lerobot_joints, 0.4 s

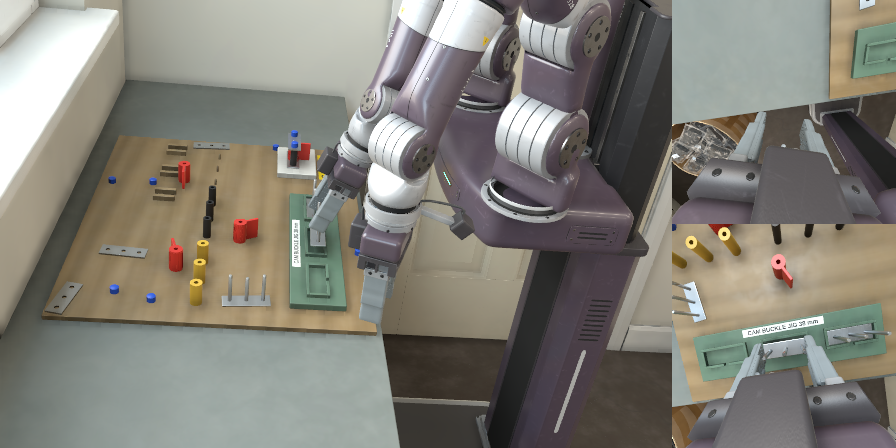R joints -48 2 64 90 -64 19 108, 352 38 81, 39 0 -92, 0 -100 0, 57. L joints 38 5 30 117 0 28 -58, 291 369 152, 0 0 -100, -34 -94 0, 50. Torso joints 705. Base. Camera 448 1184 759, -9 -85 -52, -99 5 11
{"right_j1.pos": -48.0, "right_j2.pos": 1.7, "right_j3.pos": 64.0, "right_j4.pos": 90.3, "right_j5.pos": -63.9, "right_j6.pos": 18.8, "right_j7.pos": 108.3, "right_grip.pos": 60, "left_j1.pos": 38.0, "left_j2.pos": 4.9, "left_j3.pos": 29.6, "left_j4.pos": 117.3, "left_j5.pos": 0.4, "left_j6.pos": 28.1, "left_j7.pos": -58.1, "left_grip.pos": 53, "t1.pos": 704.9, "forward.pos": 0.0, "left.pos": 0.0, "turn_left.pos": 0.0}

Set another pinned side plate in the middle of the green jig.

{"right_j1.pos": -48.0, "right_j2.pos": 1.5, "right_j3.pos": 65.0, "right_j4.pos": 89.4, "right_j5.pos": -64.8, "right_j6.pos": 18.7, "right_j7.pos": 108.9, "right_grip.pos": 50, "left_j1.pos": 38.0, "left_j2.pos": 4.9, "left_j3.pos": 29.6, "left_j4.pos": 117.3, "left_j5.pos": 0.4, "left_j6.pos": 28.1, "left_j7.pos": -58.1, "left_grip.pos": 53, "t1.pos": 704.9, "forward.pos": 0.0, "left.pos": 0.0, "turn_left.pos": 0.0}
